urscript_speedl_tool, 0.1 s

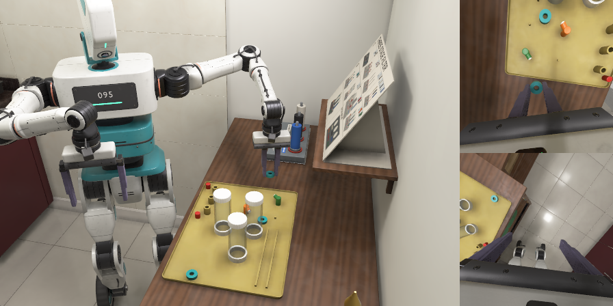R -375 733 947, 0 100 0, -99 0 -17, 128. L 138 905 1315, 1 100 -1, -100 1 -7, 32. Base. Camera 985, -1 53 85, 100 1 0

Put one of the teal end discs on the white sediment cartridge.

speedl(in_tool([0.000, 0.000, 0.000, 0.00, 0.00, 0.00]), a=5) # right
rq_move(0) # right
speedl(in_tool([-0.186, -0.100, -0.111, 0.00, 0.04, -0.23]), a=5) # left
rq_move(218) # left
set_base([0.000, 0.000, 0.00])
